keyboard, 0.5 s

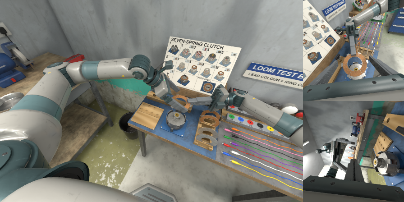R 189 438 396, -100 0 -8, 0 100 0, 2. L 140 417 395, 70 71 6, 9 0 -100, 127. Base. Camera 632, 0 74 68, 100 0 0

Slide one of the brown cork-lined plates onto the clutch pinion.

R> x2 L> d1 s1
